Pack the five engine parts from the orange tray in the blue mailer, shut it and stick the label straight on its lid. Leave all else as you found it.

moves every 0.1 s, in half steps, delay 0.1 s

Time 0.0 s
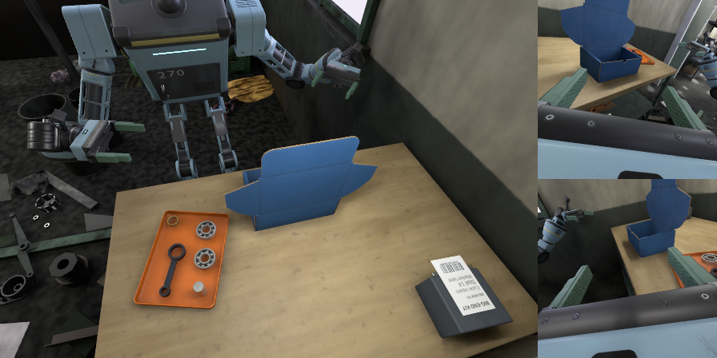C551 R417617373600506503503493400110e343666425 L555618436449507414414498551110e539657529

hold
R500494500e486490498 L500494500e503492505
R500480500e466468497 L500480500e505474514
R499462502498500499500e457446499 L499464502498500499500e508454517
R498450499e457434497 L499450502e508444517
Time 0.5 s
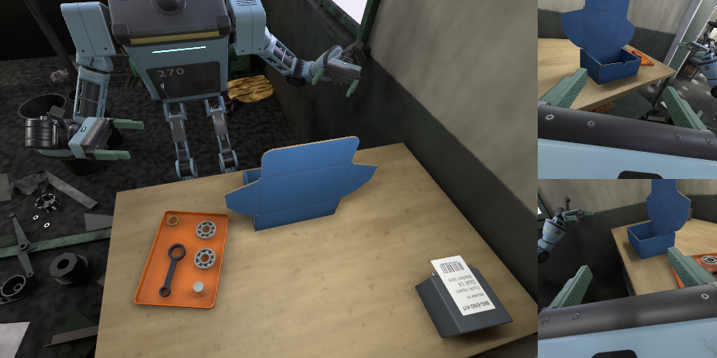C551 R417613373600506503503493400110e339663425 L555614436449507414414498551110e540655530

R498446499e464432496 L500446500e509442513
R500446500e469434498 L500448500e508444510
R500454500e477440502 L500456500500500500500e504450507
R500462500e482444505 L500460500e500454506
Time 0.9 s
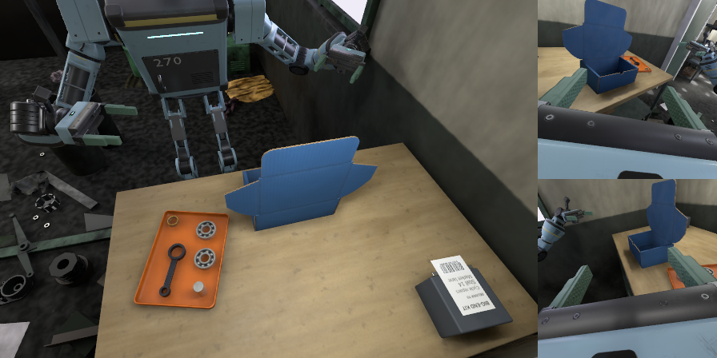C551 R417601373600506502503492400110e331648424 L554603436449507414414499551110e542643533

R500464500e481442507 L500462500e500452508
R500472500e480442511 L500470500e497452510
Re482454514 L501486498502500501500e495462509
R501504498502500501500 L501502498e498482508
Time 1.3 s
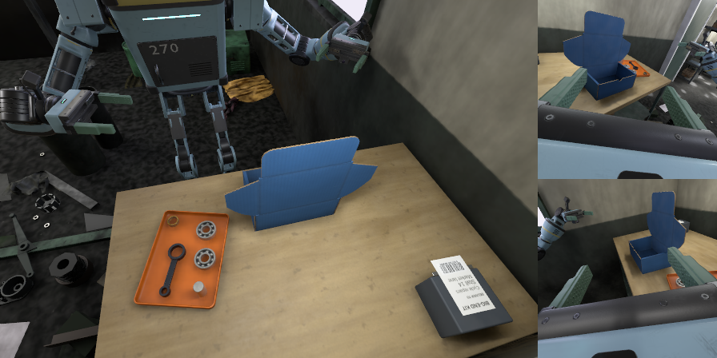C551 R417594374600506503503492400110e327635425 L555595436449507414414499551110e542632535

R501506498 L500506500502500501500e501496504
hold
L500494500
hold
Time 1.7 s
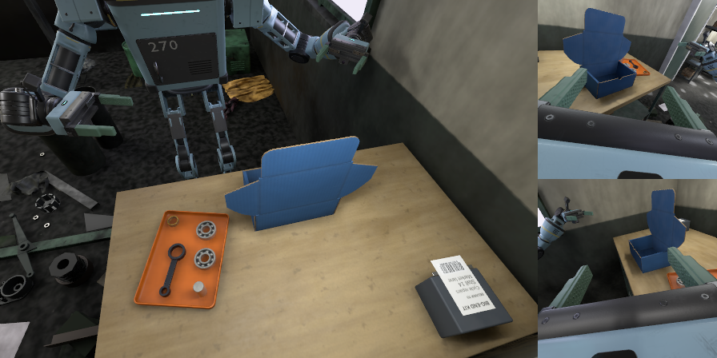C551 R417595373600506503503493400110e326633427 L555596436449508414414498551110e541630536

R498500499505502497500 L499500498497502495500
R497504497517506490500 L497502495494506484500
R497510495531512484500 L494506490489512470500
R494512490544518475500 L492510483484518458500
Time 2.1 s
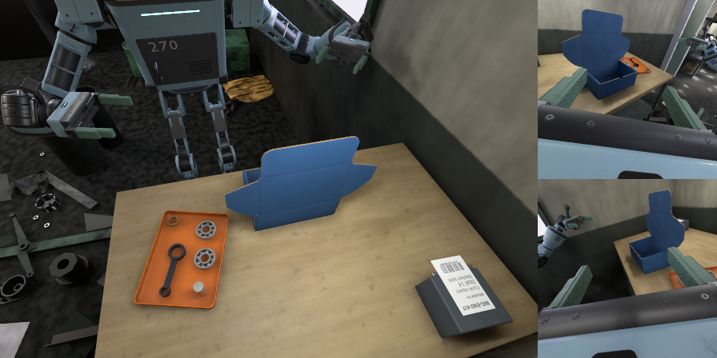C551 R417596373600501500500502400110e326634428 L554596435447509416416507554110e542630535

R488514484552520471500 L489514478482522454500
R483516479556522468500 L489514478479524449500
R482516476557526466500 L489514478475526446500
R478520473557526466500 L490514477473528447500
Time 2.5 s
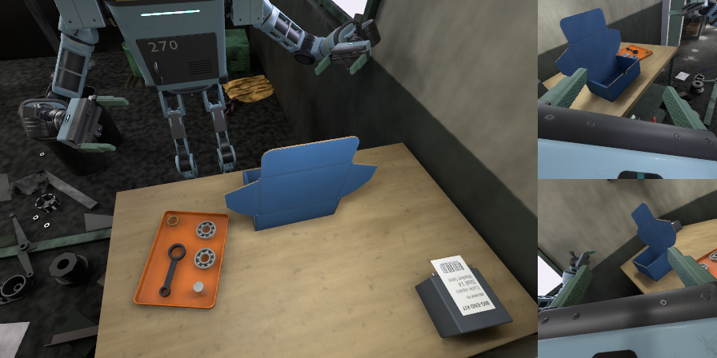C551 R414600368596481477489548413110e326643441 L552600430437521425440548564110e548626526

R475522470555526465500 L488516476472530449500
R469524469555528465500 L488516476472530449500
R470522473548526469500 L492514477475526456500
R477518479537520477500 L495510482480522466500
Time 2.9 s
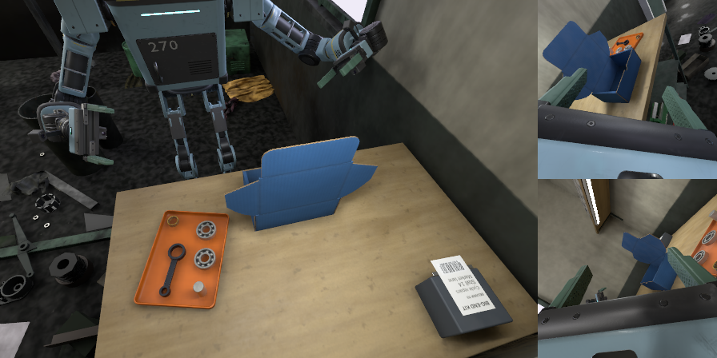C551 R407605362583474450491581442110e323646450 L549603425431531435477576560110e551623518

R482516483529516483500 L495508486486518475500
R486514484525514484500e436448483 L495508488487514478500
R485512486526514482500e412410457 L493508488485516477500
R476518483531520479500e413390445 L494508484483520472500
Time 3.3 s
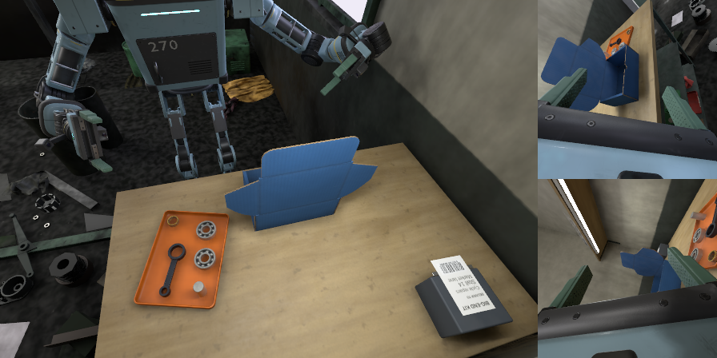C551 R405608359574475438496591459110e314640449 L548605422430537439497584554110e553621514

R466526478535526476500e443414460 L495512480480524468500
R463530475540530476500 L494514478476528465500
R465536478547532471500 L491516473473532462500
R464538480552534469500 L490518468472536459500
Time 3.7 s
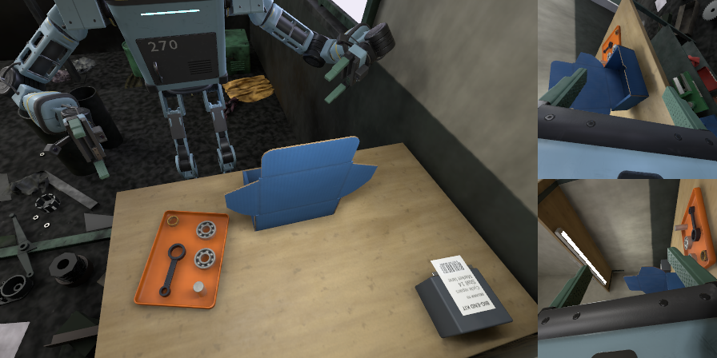C551 R397615353554486417511599491110e302622440 L547608417429547448533588534110e554618505

R466538480554538469500 L491518466470538457500
R471536484553538471500 L491520466470540459500
R479532486555536473500 L491520464470540459500
R485526486557534474500 L492520462470540459500
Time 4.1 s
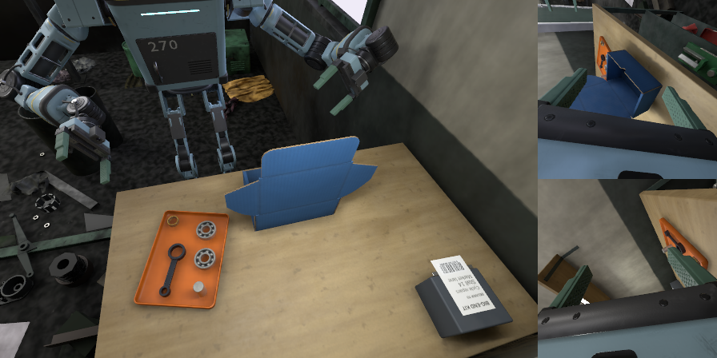C551 R391622350531511406532592521110e304623437 L545612410431558457562578505110e554616497

R492520483559532475500 L490522462469540461500
R498514479562530478500 L490522460469540461500
R504510476564524478500e555488434 L489522456470542459500
R506508477565518476500 L490522454470542459500
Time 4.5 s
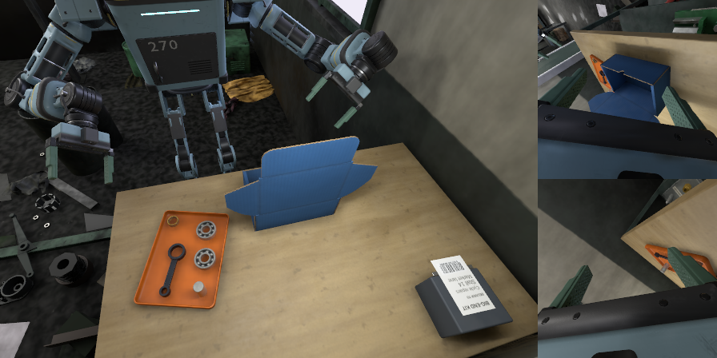C551 R390625346516548414554569549110e314625427 L543617401438569463579553468110e552614487

R504506478566514472500 L489522449469542461500
R505504483562512469500 L489520449471540463500
R505506489558508468500 L489520449473536464500
R504506495549506472500 L491518456475530468500
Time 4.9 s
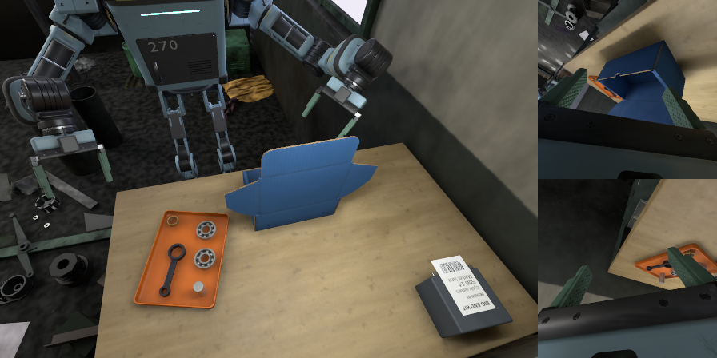C551 R391627341522580444570527566110e325620416 L541622390449578465574519435110e550612478

R501504498535504478500 L492514467481522478500
R502504501523504485500 L496510478489514487500
hold
R500500500501500498500
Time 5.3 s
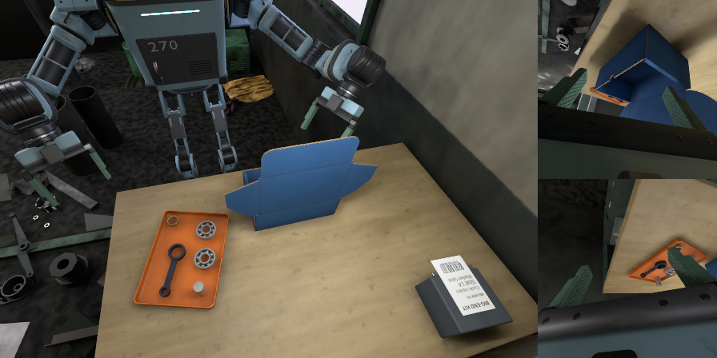C551 R392628341533587464574500567110e330619412 L539625384455581463564500423110e548611473

hold
hold
R500500500 B502501500
B507506501
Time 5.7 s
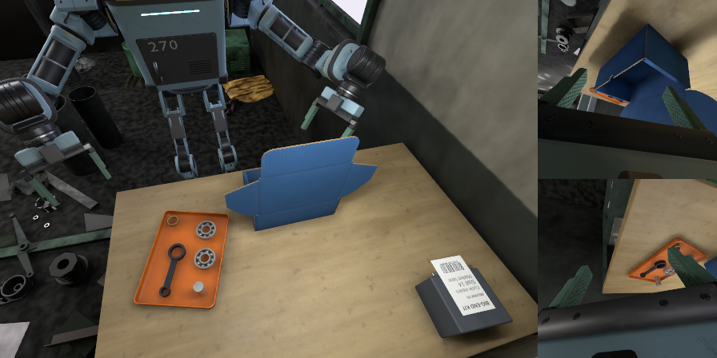C551 R392628341533587463574500567110e330619412 L539625384455581463564500424110e548611473

B515513502
L505504497500500500500 B523519503
B531525504
B536530505
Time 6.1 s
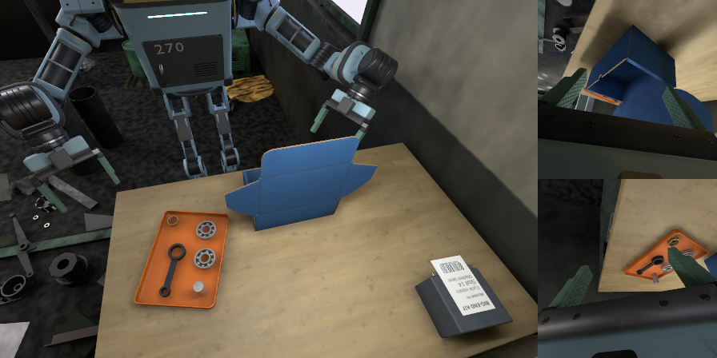C551 R401627336534587463573500568110e337619407 L548624379456581462565500424110e554611469

B539533506
B541534506
B540533506
B538531505
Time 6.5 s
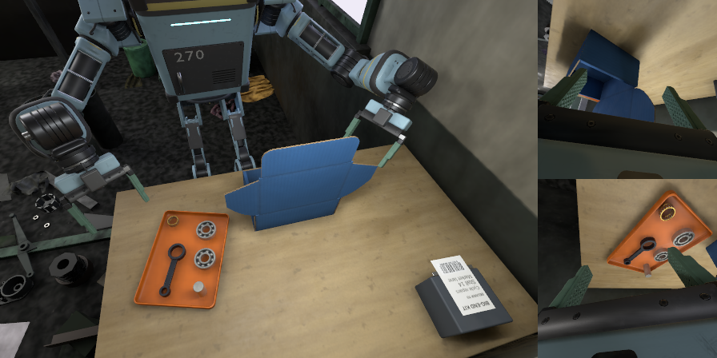C551 R423628322534587464572500569110e357619394 L570625369457581461566500425110e573611459

B534528504
B528523504
L498498501 B521517503
B514511502
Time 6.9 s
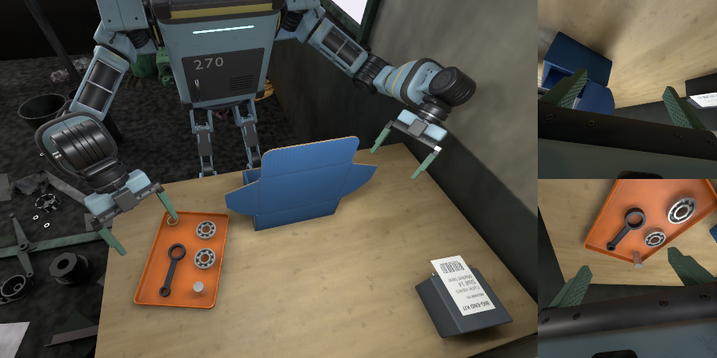C551 R441628312534587465571500570110e374619382 L587625360457581461567500426110e590611450

hold
hold
hold
hold
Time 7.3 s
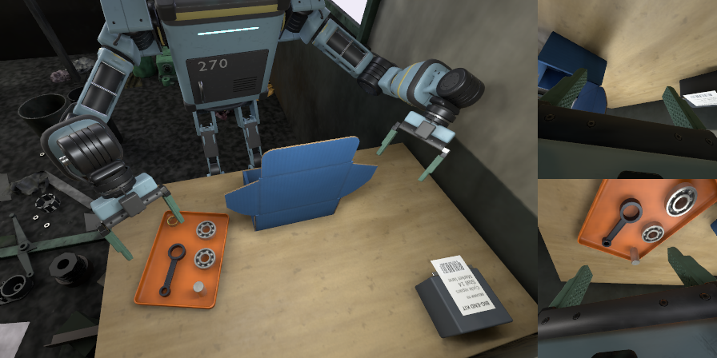C551 R443628310535587465571500570110e378619379 L589624359457581461567500426110e594611448

hold
hold
hold
hold
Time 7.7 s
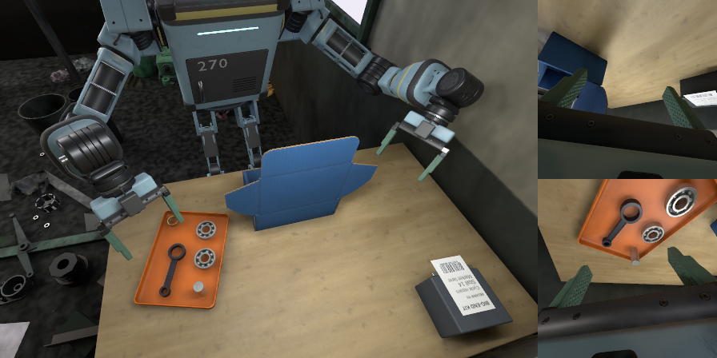C551 R443628310535587465571500570110e378619379 L589625359457581461568500426110e593611448

R523518500501492502466
R546536498505486505500
R565552499507480506500
R573556499509476506500
